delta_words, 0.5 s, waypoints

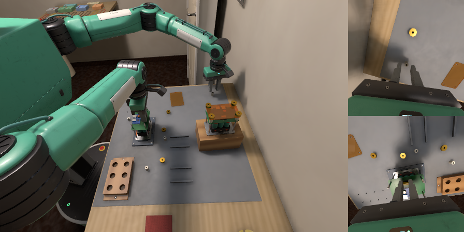R -152 492 436, -2 100 0, 1 0 -100, 15. L 166 548 653, -1 100 0, -98 -1 -21, 26. Base. Camera 592, -5 75 66, 100 7 0

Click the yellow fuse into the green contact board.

R left 1 down 1 tipaway 0 open 11 L left 1 down 25 away 1 tipaway 0 B500500500
